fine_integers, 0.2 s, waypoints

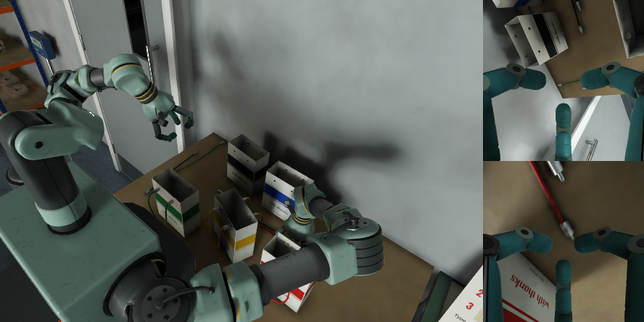R 530 -218 908, 0 0 -100, 49 -87 0, 26, tips 0 -21 132, 18 10 133, -18 10 133. L 440 201 1218, 45 -25 -86, -89 -6 -45, 40, tips 0 28 132, 24 -14 132, -24 -14 132. Base. Camera -44 -408 1801, 59 44 -68, 64 -76 6
52990,-21843,90824,30395,7916,5,2632,0,-2137,13244,1842,1046,13264,-1815,1042,13271,44004,20074,121761,-20513,20488,-7718,4034,0,2840,13228,2440,-1417,13224,-2409,-1406,13247,0,0,0

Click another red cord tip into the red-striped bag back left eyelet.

53165,-21719,87692,30365,8028,5,2672,0,-2148,13248,1842,1093,13269,-1816,1080,13279,44009,20054,121762,-20516,20493,-7720,4064,0,2827,13228,2462,-1426,13236,-2466,-1441,13239,3,0,1
